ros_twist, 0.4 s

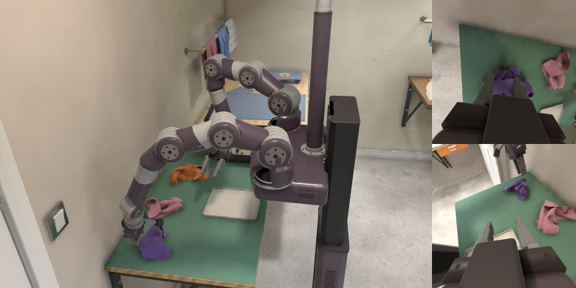R 353 -82 189, 21 79 -57, 97 -26 0, 51. L 559 217 80, 22 -35 -91, -6 -93 35, 40. Base. Camera -45 1204 1040, 24 -85 -47, -97 -24 -6

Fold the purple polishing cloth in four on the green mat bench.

right_twist: {linear: {x: -0.002, y: 0.012, z: 0.000}, angular: {x: -0.01, y: 0.01, z: 0.09}}
right_gripper: {position: 0.051}
left_twist: {linear: {x: 0.003, y: -0.002, z: -0.007}, angular: {x: 0.00, y: 0.00, z: 0.00}}
left_gripper: {position: 0.040}
cmd_vel: {linear: {x: 0.000, y: 0.000}, angular: {z: 0.000}}
